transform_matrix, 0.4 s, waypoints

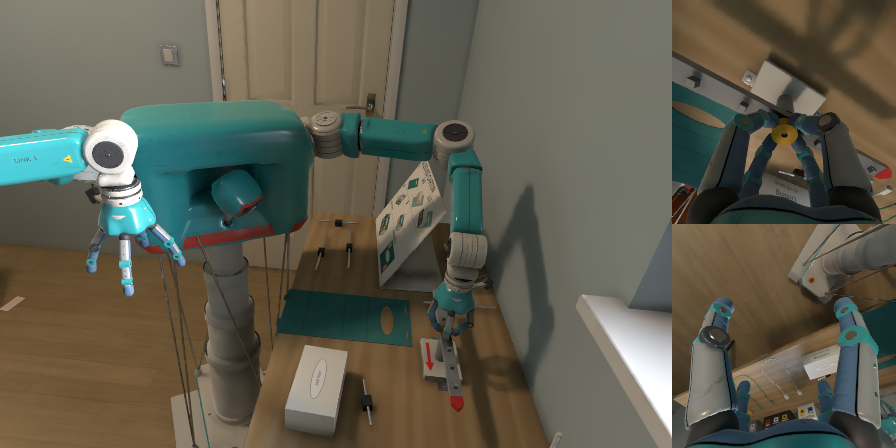R 338 -199 332, -1 0 -100, 20 98 0, 126, tips 0 -73 123, 72 0 123, 0 72 123, -72 0 123. L 474 408 105, -1 0 -100, 68 73 -1, 21, tips 0 17 123, 17 0 123, 0 -17 123, -18 0 122. Base. Camera 1049 -148 780, -79 37 -49, 39 92 5
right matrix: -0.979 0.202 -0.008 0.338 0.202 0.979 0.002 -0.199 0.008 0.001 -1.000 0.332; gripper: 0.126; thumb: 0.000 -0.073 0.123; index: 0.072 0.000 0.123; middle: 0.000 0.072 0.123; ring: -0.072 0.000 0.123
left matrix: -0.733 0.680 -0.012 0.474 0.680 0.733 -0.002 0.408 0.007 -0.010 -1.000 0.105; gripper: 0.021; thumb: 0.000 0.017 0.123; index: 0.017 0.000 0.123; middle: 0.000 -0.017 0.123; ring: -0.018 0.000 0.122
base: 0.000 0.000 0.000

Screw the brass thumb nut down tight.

right matrix: -0.979 0.202 -0.007 0.338 0.202 0.979 0.002 -0.199 0.007 0.001 -1.000 0.331
left matrix: 0.074 0.997 -0.009 0.474 0.997 -0.074 -0.004 0.407 -0.005 -0.009 -1.000 0.106; gripper: 0.006; thumb: 0.000 0.007 0.118; index: 0.004 0.000 0.116; middle: 0.000 -0.002 0.116; ring: -0.005 0.000 0.116
